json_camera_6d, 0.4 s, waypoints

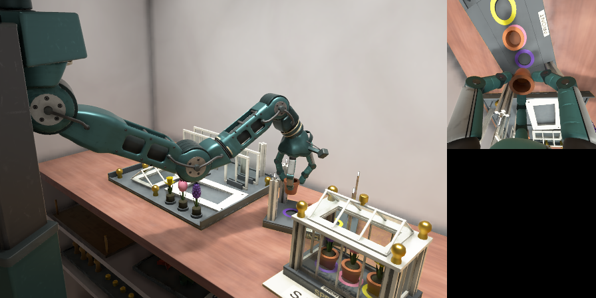R 201 93 1080, 0 91 41, -98 8 -19, 41, tips 0 -28 152, 25 14 152, -26 15 152. Base. Camera 573, 2 -94 -34
{"arm": {"position": [0.201, 0.093, 1.080], "rotation": [0.207, 0.407, -0.890, -0.978, 0.083, -0.190], "gripper": 0.041, "thumb": [0.000, -0.028, 0.152], "index": [0.025, 0.014, 0.152], "middle": [-0.026, 0.015, 0.152]}, "base": [0.000, 0.000, 0.000]}

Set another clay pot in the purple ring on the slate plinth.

{"arm": {"position": [0.205, 0.142, 1.088], "rotation": [0.196, 0.405, -0.893, -0.981, 0.079, -0.179], "gripper": 0.026, "thumb": [0.000, -0.019, 0.150], "index": [0.015, 0.009, 0.148], "middle": [-0.015, 0.008, 0.149]}, "base": [0.000, 0.000, 0.000]}
